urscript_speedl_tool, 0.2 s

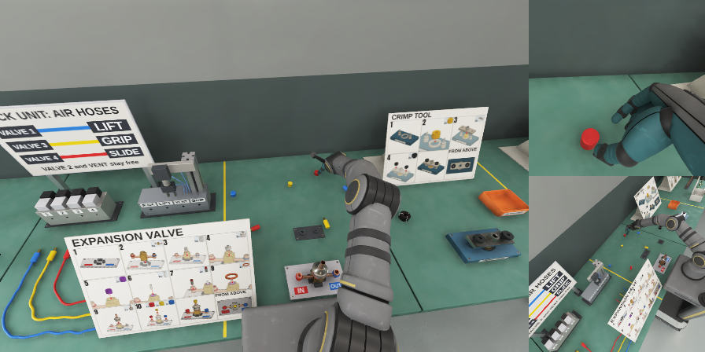R 251 699 706, -30 91 27, 67 0 74, 20, tips 13 16 104, 13 62 105, 5 37 62. Base. Camera 739, 0 72 69, 100 0 0

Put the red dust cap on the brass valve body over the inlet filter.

speedl(in_tool([0.013, -0.003, 0.022, 0.00, 0.00, 0.00]), a=5)
rq_move(190)
set_thumb([0.000, 0.000, 0.000])
set_index([0.000, 0.000, 0.000])
set_middle([0.000, 0.000, 0.000])
set_base([0.000, 0.000, 0.00])
